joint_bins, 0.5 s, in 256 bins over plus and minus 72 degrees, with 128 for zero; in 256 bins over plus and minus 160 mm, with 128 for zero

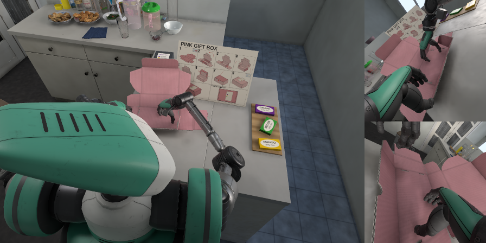R joints 62 23 -49 80 58 -67 -14, 610 -35 817, 1 0 -100, 61 79 1, 70, tips 15 3 124, 21 87 125, 4 89 125, -12 90 122, -28 91 108. L joints 41 50 -27 117 64 -70 0, 511 152 883, 6 -9 -99, -74 66 -10, 46, tips 15 -16 124, 21 -77 126, 4 -78 125, -13 -78 122, -28 -80 110. Torso joints 196. Base. Camera -132 -155 1672, 64 3 -76, 7 -100 2

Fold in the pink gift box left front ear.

128 128 128 128 128 128 128 143 127 124 128 128 130 128 128 130 129 128 128 128 128 128 128 122 125 124 120 123 137 122 124 128 128 128 128 128 128 128 128 128 128 128 128 128 128 128 128 128 128 128
